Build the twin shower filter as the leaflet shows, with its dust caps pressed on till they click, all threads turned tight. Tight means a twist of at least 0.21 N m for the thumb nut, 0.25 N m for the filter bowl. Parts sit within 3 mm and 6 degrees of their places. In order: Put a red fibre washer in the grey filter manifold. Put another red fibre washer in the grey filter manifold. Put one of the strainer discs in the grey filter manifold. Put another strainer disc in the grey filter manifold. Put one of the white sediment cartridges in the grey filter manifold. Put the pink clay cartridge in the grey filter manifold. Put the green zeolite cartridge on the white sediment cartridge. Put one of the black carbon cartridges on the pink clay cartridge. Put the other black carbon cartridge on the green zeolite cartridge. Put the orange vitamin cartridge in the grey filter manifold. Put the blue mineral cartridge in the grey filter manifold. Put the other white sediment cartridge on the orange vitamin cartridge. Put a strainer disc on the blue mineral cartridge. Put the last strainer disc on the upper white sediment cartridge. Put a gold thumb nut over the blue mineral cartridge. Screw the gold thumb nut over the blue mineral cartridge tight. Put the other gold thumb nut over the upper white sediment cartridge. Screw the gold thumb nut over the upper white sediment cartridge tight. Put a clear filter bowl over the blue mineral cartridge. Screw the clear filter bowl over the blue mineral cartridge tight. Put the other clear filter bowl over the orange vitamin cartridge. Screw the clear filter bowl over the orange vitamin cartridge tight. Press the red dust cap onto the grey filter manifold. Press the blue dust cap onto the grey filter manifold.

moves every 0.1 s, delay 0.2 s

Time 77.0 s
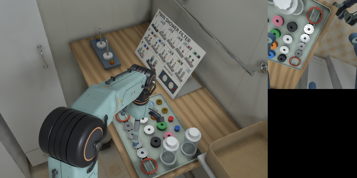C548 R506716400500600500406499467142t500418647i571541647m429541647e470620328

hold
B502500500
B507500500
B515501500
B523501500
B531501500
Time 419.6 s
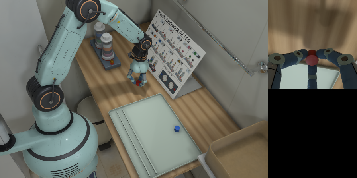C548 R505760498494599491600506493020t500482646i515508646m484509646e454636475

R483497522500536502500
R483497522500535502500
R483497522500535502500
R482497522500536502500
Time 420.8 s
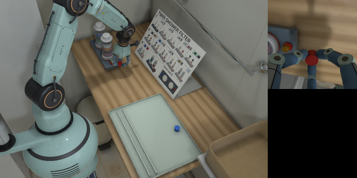C548 R479755530487599511489509401020t500482646i514508646m483508646e441633481

R483498522501516500500
R488500516
R495501507
hold
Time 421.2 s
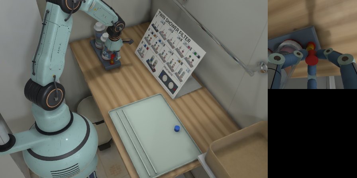C548 R471754541490598516458511410020t500482646i515508646m484509646e436633483

R500500500
hold
hold
hold
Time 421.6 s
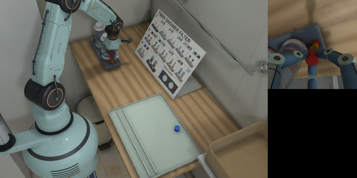C548 R470755542490598516458511410020t500482646i515508646m484509646e436633483

R501505499
R501510499
R501512499
R501512499
R500510500
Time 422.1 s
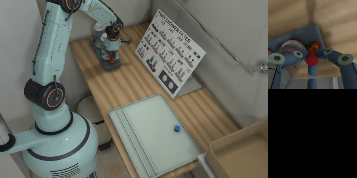C548 R470757542490598516458511410020t500482646i515508646m484509646e437634484

R500507500
R500506500
R500505500
hold
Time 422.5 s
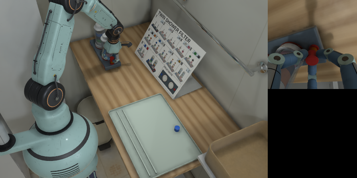C548 R470761541490598516458511410020t500482646i515508646m484509646e438636486

hold
hold
Rt500503499i497498498m504498498
Rt500501500i499500500m501500500
R500501501t500498500i501501500m499501500
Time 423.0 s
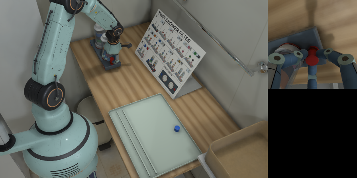C548 R470762541490598516458511410020t500482646i515508646m484509646e439636487

R499502501
R499502502
R498502502
R498502502
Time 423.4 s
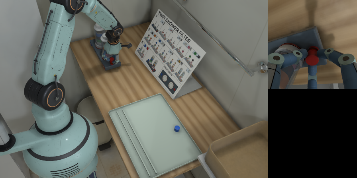C548 R470763542490598516458511410023t500480646i516509646m482510646e439636487

R499503502
R500503501
R500503499t500501500
Ri499498499
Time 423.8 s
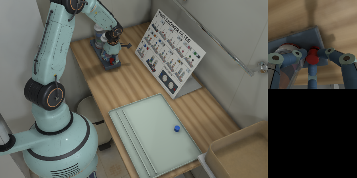C548 R470764542490598516458511410024t500480646i517510646m482510646e439637488

hold
Ri498499499
hold
hold
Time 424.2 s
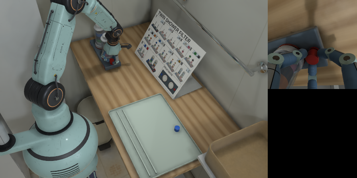C548 R470764542490598516458511410024t500480646i517509646m482510646e439637488

Rt500499501i501501501m503498501
hold
hold
Rt500504498i495497498m505497497
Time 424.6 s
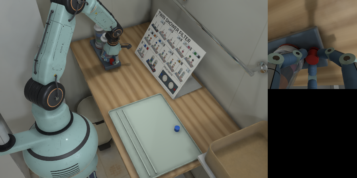C548 R470764542490598516458511410024t500480646i517510646m483510646e439637488

Rt500513494i484491491m516491490
R501500500t500515493i482490490m518490489
R501502500t500515493i480489488m519489488
R501505500t500515492i479488487m521488487
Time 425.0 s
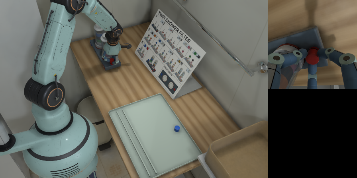C548 R470764542490598516458511410020t500481646i517509646m485508646e439637488

R501507500t500517491i477486485m523487484
R500509500t500520489i475485483m527486481
R500511500t500522488i474484482m530485479
R500513500t500522487i473484481m529485479
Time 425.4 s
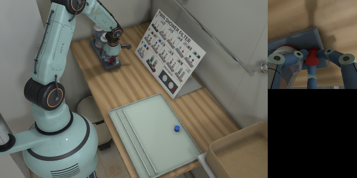C548 R470765542490598516458511410018t500483645i514509644m485507645e440638489

R500513500
R500512501i474485483
R500512501499501501500
hold
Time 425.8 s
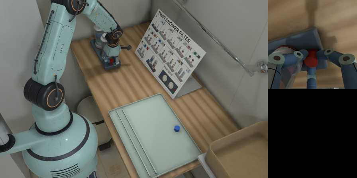C548 R470766542491598517458511410017t500483645i513508643m484506645e440638489

hold
R500507501
R500503501
R500500501
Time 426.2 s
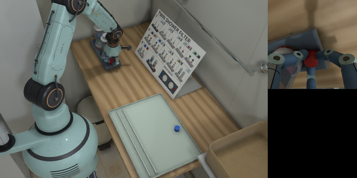C548 R470766542490598516458511410017t500482645i513508642m484506645e440638489

R500498501
R500498501
Rt500517492i480487488m523488486
Rt500516492
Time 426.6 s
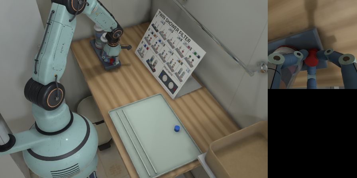C548 R470766542490598516458510410018t500482645i514509644m484507646e440638489

Rt500519490i477486485m525487483
Rt500522487i473484481m530484478
R501501498
R503502496
R504502492t500520489i477486485m527486482
R506502488t500522488i477486484m530486480
R507502485t500525486m532487478
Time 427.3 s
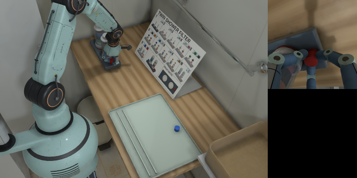C548 R470766542490598516458510410017t500482645i512508643m483506646e440638489

R508501483i478487484
R507501485
R504501490
hold
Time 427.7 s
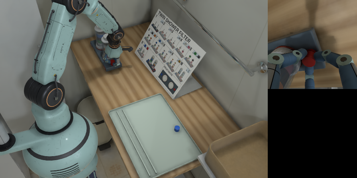C548 R472766537490598517458511410018t500480646i510506643m481503646e441637486

hold
hold
R501502496
Rt500519490i483489488m526490485
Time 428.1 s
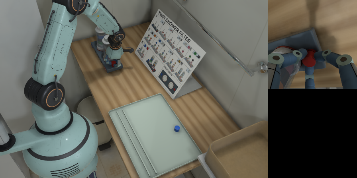C548 R473766536490598516458511410018t500480646i510506643m481503646e441637486

Rt500507497i494496496m510497496
Rt500499500i501500500m499500500
Rt500497500i502501500m497502500
Rt500495500i504503500m496503500
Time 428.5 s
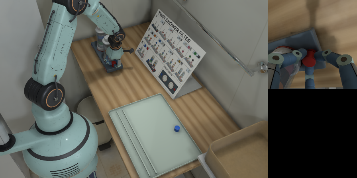C548 R473766536490598516458511410019t500479646i510507643m480503646e441637486

Rt500495500i510506502m496507500
Rt500495500i510505503m498508500
Rt500499500i508504503m500506500
R500498500m501504500
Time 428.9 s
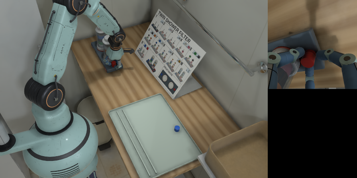C548 R473766535490598516458510410031t500473647i516510644m476508646e442637486

R500491499i502501501
R501483499
R502481497i501501500
R504485494500499500500
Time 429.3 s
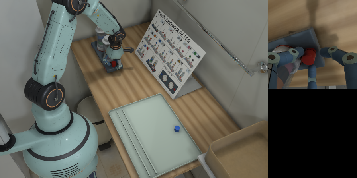C548 R473764535490598516458510410036t500473646i522513646m477513646e441636485

R512492484500496500500
R521497473499491500500
R528499465499485499500
R531500460498480498500
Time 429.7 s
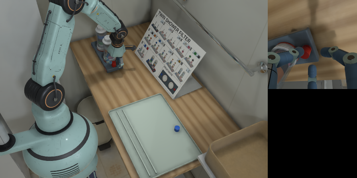C548 R477758530489598516461510408037t500473647i522513646m477513646e440633481

R529500461498478498500
R528500464498477499500
R526500467498478498500
R525499468498478498500
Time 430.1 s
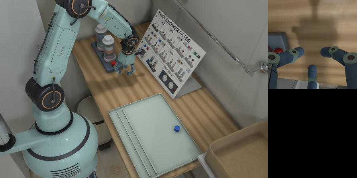C548 R491758512487599510495509401037t500473646i522514646m477513646e449633475

R523498470499478498500
R523498471499477498500
R522498471499477498500
R521497471499478498500
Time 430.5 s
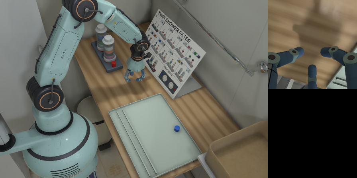C548 R501758500487599505524508403037t500473646i523514646m477513646e453633472

R521496472499478497500
R521496472499478497500
R521497472499478498500
R521497473500478498500
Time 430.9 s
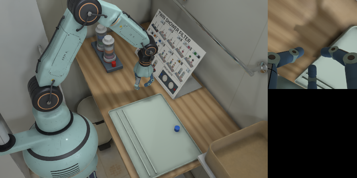C548 R511756487490599500556506417037t500473646i523514646m477513646e457634467

R521498473500477498500
R521499472500477498500
R521501471500478498500
R522503470500478498500
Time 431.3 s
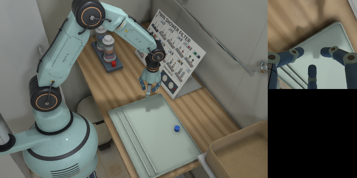C548 R520755475493600498581505441037t500473646i522514646m477513646e461634462

R523506470500477498500
R523506470501478498500
R524507468501477498500
R525508466501477498500
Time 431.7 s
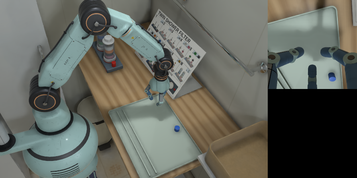C548 R532757460497600497597503475037t500473646i522514646m477513646e469637455

R527510464501478499500
R529510462501478499500
R527511464501480498500
R524511468501484498500
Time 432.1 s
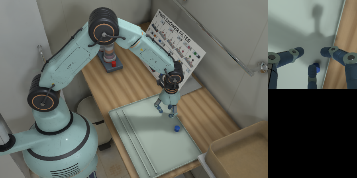C548 R542760447499600499600501505037t500473646i522514646m477513646e475641450

R518509476500491499500
R512507484
R505504493
hold
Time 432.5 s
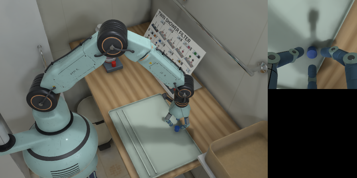C548 R552765434500600500597500524037t500473646i522514646m477513646e484648441

hold
R500500500500500500500
R501501500
R500507500
